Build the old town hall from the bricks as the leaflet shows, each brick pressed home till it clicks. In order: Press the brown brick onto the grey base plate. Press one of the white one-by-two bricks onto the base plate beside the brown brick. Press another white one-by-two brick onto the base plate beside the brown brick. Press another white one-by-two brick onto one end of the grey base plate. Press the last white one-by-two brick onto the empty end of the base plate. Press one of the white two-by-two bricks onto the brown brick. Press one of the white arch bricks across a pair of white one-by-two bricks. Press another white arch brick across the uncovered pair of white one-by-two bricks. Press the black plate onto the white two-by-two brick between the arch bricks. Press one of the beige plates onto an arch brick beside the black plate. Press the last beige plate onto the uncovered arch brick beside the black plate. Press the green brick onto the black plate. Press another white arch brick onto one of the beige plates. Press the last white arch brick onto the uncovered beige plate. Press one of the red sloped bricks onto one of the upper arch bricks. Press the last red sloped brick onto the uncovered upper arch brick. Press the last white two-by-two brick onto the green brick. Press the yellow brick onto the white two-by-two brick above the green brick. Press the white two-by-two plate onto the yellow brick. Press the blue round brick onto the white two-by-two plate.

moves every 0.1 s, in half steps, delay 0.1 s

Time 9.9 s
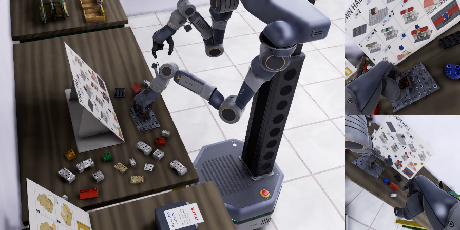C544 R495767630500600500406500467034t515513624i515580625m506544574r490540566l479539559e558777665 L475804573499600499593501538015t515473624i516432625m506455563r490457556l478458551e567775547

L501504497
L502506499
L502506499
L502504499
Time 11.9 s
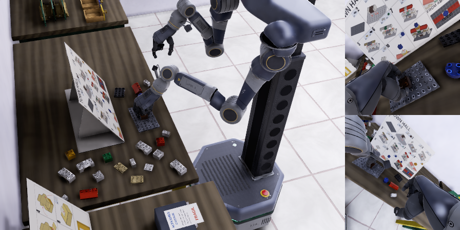C544 R495767630500600500405500469034t515513624i515580625m506544574r490540566l479539559e558777664 L475807573498600499592502538016t515474624i516432625m506455563r490457556l478458551e568775546

R489512500500522500500 L504496499t500503500i500497500
R483518500501532502500 L504492499t500504500i500497500
R479524501501542502500e512508468 L503484501t500512500i500489500m500501505r500502504l500501504
R475530501500550500500e508506474 L503474497500502500500t500510500i500491500m500502507r500501503l500501503
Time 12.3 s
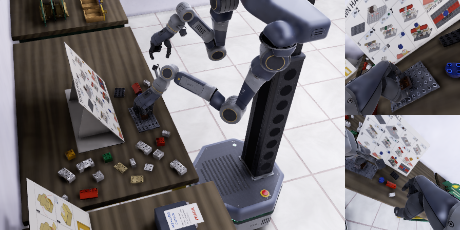C544 R491772631500600500400500492034t515513624i515580625m506544574r490540566l479539559e560779658 L475805573499600499592502538024t515479624i516427625m506455563r490457556l478459551e568775547

R471534502500554500500e501504478 L499464479500514500500m500501508r500502507l501502506
R469538503501554502500e490500491 L495462457500528500500i500498500m500501507r500500504l500501503
R469540503501554502500e477498508 L494470436502540499500r500500504l500500503
R470544500500554500500e465496515 L494480424502550499500m500500503r500500502l500500502
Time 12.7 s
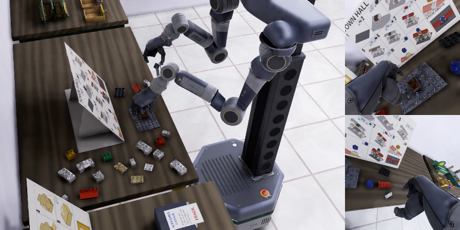C544 R484780631500600500405500532034t515513624i515580625m506544574r490540566l479539559e558779656 L474798565499600499598501520033t515487624i516420625m506457573r490459563l478460557e569776543

R471550502500556500500e460494512 L494488417500554500500r500500502
R471554502501554502500 L493492415500556500500
R475560502501544502500 L491492416500556500500r500500502l501500501
R482560502500534500500 L491494416500556500500r500501501
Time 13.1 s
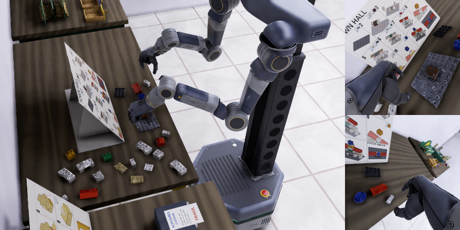C544 R477792631500600500424500565034t515513624i515581625m506544574r490540566l479539559e552779657 L472796546499600500598501479034t515487624i516420625m506456574r490459565l478460558e569775536

R492548501500520500500 L494496417500556500500r500501501
R497532499 L494496417498556501500r500501501l500501501
R502516499 L494494417498556501500
L492494418500554500500
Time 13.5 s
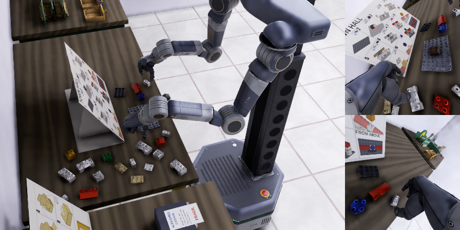C544 R476800631500600500430500572034t515513624i515581625m506544574r490540566l479539559e553779656 L470795528500600500580500441034t515487624i516420625m506456574r490460566l478461559e560769525

L492498418500554500500
R503498501 L493502422500554500500
L495508432500548500500
L495516444498538501500
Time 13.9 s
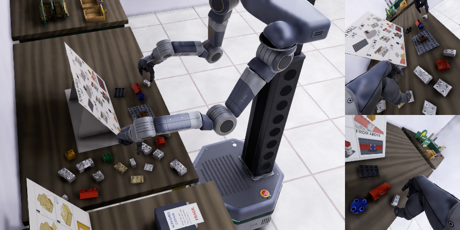C544 R476800631500600500430500572034t515513624i515580625m506544574r490540566l479539559e554779655 L468796511500600501552501414034t515487624i516420625m506456574r490460566l478461560e549755514

L499522467498524501500
L502522487
L504514499
hold
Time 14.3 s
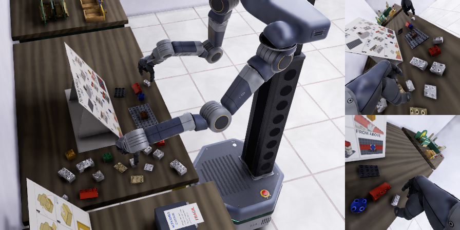C544 R476800631500600500430500571034t515513624i515581625m506544574r490540566l479539559e554779655 L468800506500600500542500409034t515487624i515420625m506456574r490460566l478461560e545750511

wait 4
R501500502
hold
hold
hold
R503510503t500506500i500495500
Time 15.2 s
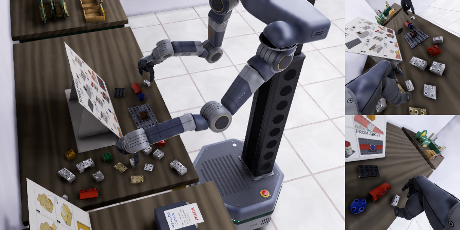C544 R476800631500600500430500571034t515513624i515581625m506544574r490540566l479539559e554779655 L468800506500600500543500409034t515487624i515420625m506456574r490460566l478461560e545750511

R503522503
R503530501t500506500
R502530499t500504500i500496500
R502522499t500504500i500496500
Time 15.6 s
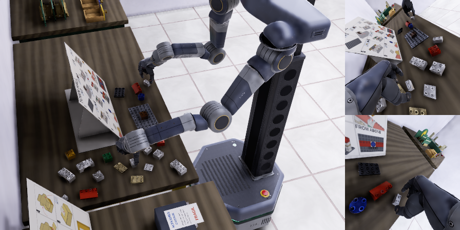C544 R476805632500600500430500571026t515519624i515576625m506544574r490540566l479539559e559780652 L468800506500600500543500409034t515487624i516420625m506456574r490460566l478461560e545750511

R501512502i500496500
Rt500504500i500496500
Rt500504500i500496500
R503498501t500504500i500496500
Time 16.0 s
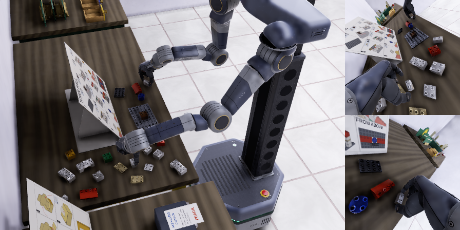C544 R476808632500600500430500571019t515523624i515572625m506544574r490540566l479539559e560780651 L468800506500600500543500409034t515487624i516420625m506456574r490460566l478461560e545750511

Rt500504500i500496500
Rt500501500i500499500
Rt500505499i500495499m500500499r500500499
Rt501512497i501488497m500500497r500500497l500500497
Rt502517495i502483495l501500497
R503498501m500500497r500500497
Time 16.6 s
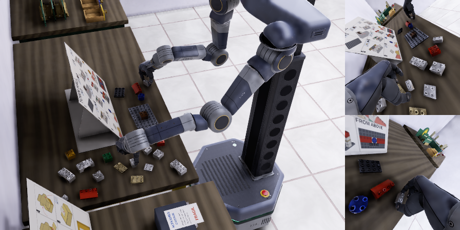C544 R476808632500600500430500571014t515527624i515568625m506544572r490540564l479539557e560780651 L468800506500600500543500409034t515487624i515420625m506456574r490460566l478461560e545750511

R503490501t501517496i502483496m500500497r500500497l501501498
R501480497m500500497l500500498e477496523
R502468487500490500500m500500497r500500497l500500498e466494529
R500460470500478500500m500500497r500500497l500500498e463492528
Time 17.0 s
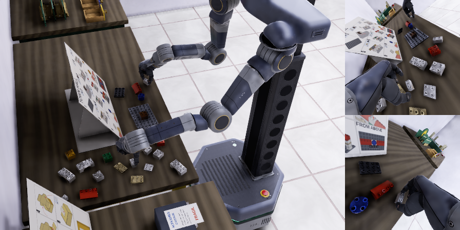C544 R476804630500600500428500569014t515527624i515568625m506544568r490540561l479540555e556780654 L468800506500600500543500409034t515487624i515420625m506456574r490460566l478461560e545750511

R498464452500466500500
R496472436500456500500m500500497r500501497l500501498
R494478425498450501500
R495482421498446501500
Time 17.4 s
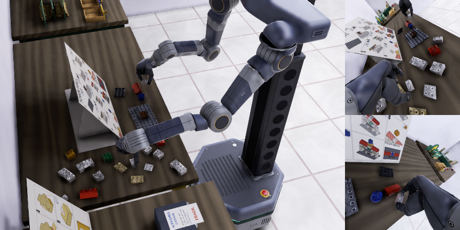C544 R475797617500600500410500544014t515527624i515568625m506544565r490541558l479541553e548778658 L468800506500600500543500409034t515487624i516420625m506456574r490460566l478461560e545750511

R495486421500444500500m500501498r499501499l500501498e451486518
R493488422500446500500e446482515
R493490422498446501500e446482511
R495492421498446501500r500502499
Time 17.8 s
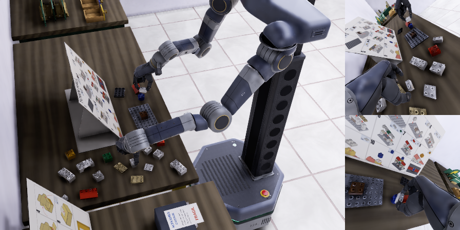C544 R473795599500600500400500504014t515527624i515568625m506545563r490542557l478542551e537774661 L468800506500600500543500409034t515487624i515420625m506456574r490460566l478461560e545750511

R496500423498448501500
R497510427498452501500
R499528439498462501500
R501540455498474501500
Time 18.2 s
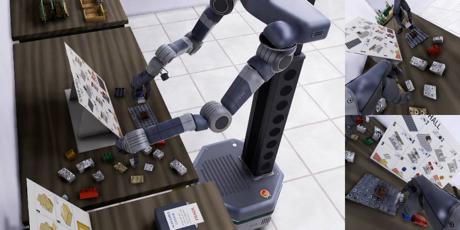C544 R472797583500600500405500468014t515527624i515568625m506545563r490543556l478542551e529771660 L468800506500600500543500409034t515487624i515420625m506456574r490460566l478461560e545750511

R502536476e497498499
R503524490
R502512499500500500500
hold
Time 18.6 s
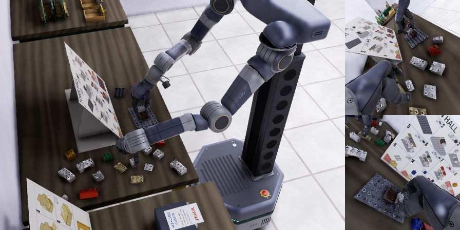C544 R472803580500600500407500463014t515527624i515568625m506545563r490543556l478542551e529771660 L468800506500600500543500409034t515487624i515420625m506456574r490460566l478461560e545750511

hold
hold
R504502499498500501500
R505504496498498501500
R505506496498498501500
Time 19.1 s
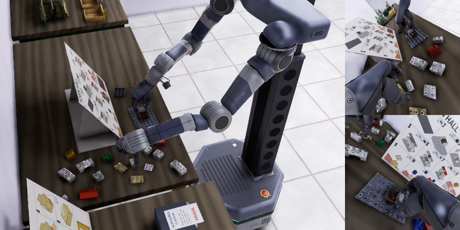C544 R473804579499600499407499463014t515527624i515568625m506545563r490543556l478542551e530771660 L468800506500600500543500409034t515487624i515420625m506456574r490460566l478461560e545750511

R503506497
R502506499
R503506501
hold
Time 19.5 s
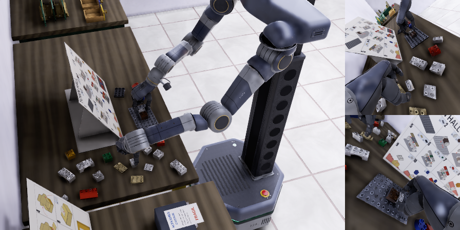C544 R473806579499600499407499462014t515527624i515568625m506545563r490543556l478542551e531772660 L468800506500600500543500409034t515487624i515420625m506456574r490460566l478461560e545750511

hold
R501504502t501518494i503482494 L501510502t500496500i500504500
R501506502t501519494i503481494 L500522500t500495500i500505500
R503508501 L500530500
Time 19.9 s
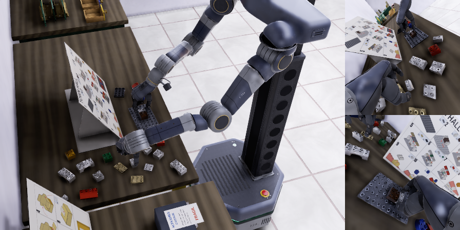C544 R473806579499600498407499462014t515527624i515568625m506545563r490543556l478542551e531772660 L468803506500600500543500410030t515484624i516423625m506456574r490460566l478461560e545750511

R502510499 L503530501t500496500i500504500
R500512500 L503522501t500497500i500504500
R501510502 L503510501t500497500
L501502502t500497500i500504500
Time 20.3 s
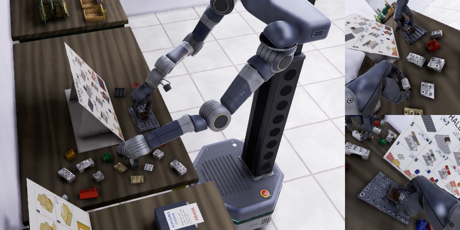C544 R473807579499600498407498462014t514527624i515568625m506545563r490543556l478542551e531772659 L468808506500600500543500410024t515480624i516428625m506456574r490460566l478461560e544749512

Lt500497500i500504500
Lt500497500
Lt500497500i500504500
Lt500497500
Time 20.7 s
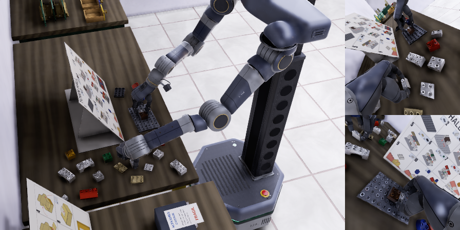C544 R473807579499600498407498462014t514527624i515568625m506545563r490543556l478542551e531772659 L468808506500600500543500409018t515477624i516432625m506456574r490460566l478461560e544749512

Lt499497500i499504500
Lt500497500
Lt501490498i501510497m500500498r500500498l501499498
Rt501514496i503486496 Lt502483496i503517495m500500497r500500497
R503508501t500505499i501495499 Lt502481495i503518494m500500497l501499497
R503504501t500499500i500501500 L503498501t502480494i503519494m500500497r500500497l501500497
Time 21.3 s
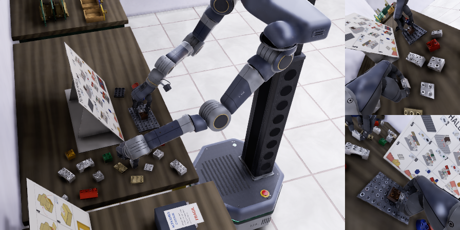C544 R473807579499600498407498462015t515527624i516568625m506545563r490543556l478542551e531772659 L468808506500600500543500409015t515475624i516434625m507456572r490460564l479461558e544749512

R503500501t500498500i499502500 L503486501m500500497r500500497
R503498501t500497500i500503500 L501474504500498500500t501480495m500500497r500500497l500500498
R503496501t500496500i500504500 L506464521500486500500t501481495m500500497r500500497l500500498
R503492501t500488500i500511500m500499505r500498503l500499504 L510460541500472500500
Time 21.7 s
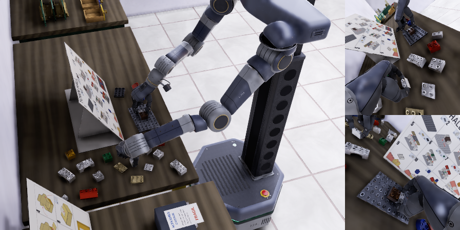C544 R473807579499600499407499462019t514524624i515571625m506545563r490543556l478542551e531772659 L467804507500600500544500410015t515475624i516434625m507456568r490460561l479460555e547753513

R503484501i500509500m500498507r500499503l500499503 L515466558500458500500m500500497r500499497l500499498
R501474502m500498508r500498507l501498506 L514474569500448500500
R496458508500492500500m500500506r500499503l500499503 L516482573500446500500m500500497l500499498
R492442513500480500500m500501504r500500502e467478520 L514486574500446500500m500499498r499499498
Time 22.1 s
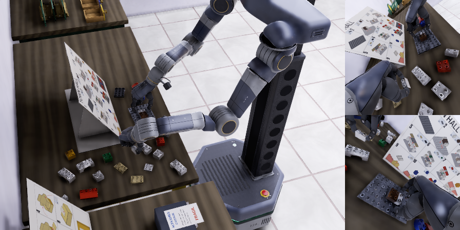C544 R473802579499600499408499462033t514513624i515580625m506543570r490541561l478540555e529771660 L470798520500600500571500430015t515475624i516434625m507456565r490459558l479459553e559767522

R485430523500466500500m500501503r500500502l500500502e457466535 L514488574500444500500
R479424531502454499500 L514490574500444500500
R476424534502448499500 L514490574502444499500m500499499r500498499l500499499
R474428535500446500500r500500502l501500502 L516490573502446499500
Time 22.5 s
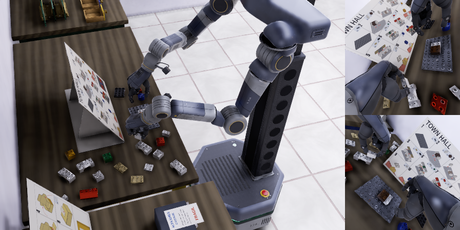C544 R469787584500600500422500437035t514513624i515581625m506544574r490541563l478539558e520762668 L473796536500600499594500465015t515475624i516434625m507455563r490459556l478459552e568774533

R476432534500448500500 L516492573500446500500
R479436531500450500500 L516494573500444500500
R484446525500458500500r500499501 L514498574500444500500
R486458520500466500500 L513508572500446500500
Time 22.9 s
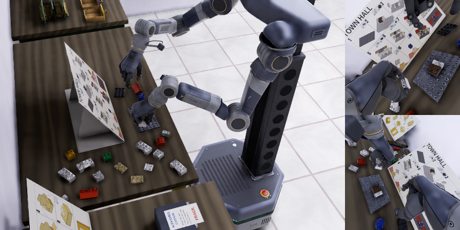C544 R463773591500600500451500413035t514513624i515581625m506544574r490541565l479539559e512752675 L476794552500600500600500506016t515475624i516434625m507455563r490457556l478458551e571776540

R492472513500478500500 L509524565500454500500
R496482508500486500500 L506538553500464500500
L503538533500478500500
L501530515
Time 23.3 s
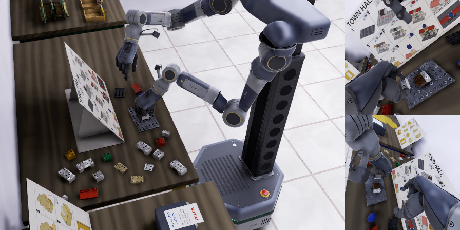C544 R461767594500600500465499406035t514512624i515581625m506544574r490540566l479539559e509749676 L478800566500600500593500536016t515475624i516434625m507455563r490457556l478458551e570776544

Re497494503 L501516504
hold
R502498499
Lt503480495
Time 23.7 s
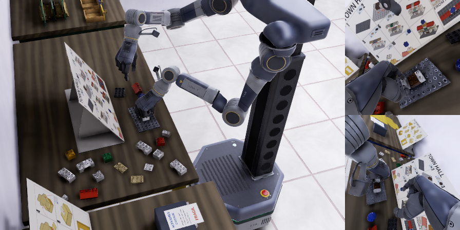C544 R461767594500600500465500406035t514513624i515581625m506544574r490540566l479539559e509748676 L477804567500600500593500537016t515475624i516434625m507455563r490457556l478458551e570776544

hold
hold
R504498499
R503498497
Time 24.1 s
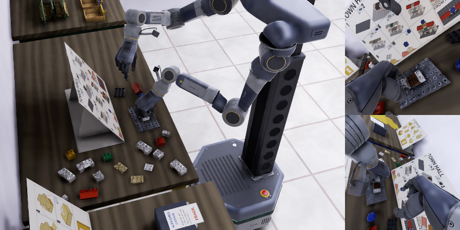C544 R461767594500600500465500406035t514513624i515581625m506544574r490540566l479539559e509748676 L477803567500600500593500537016t516475624i516434625m507455563r490457556l478458551e570776544

L503498497
hold
hold
hold
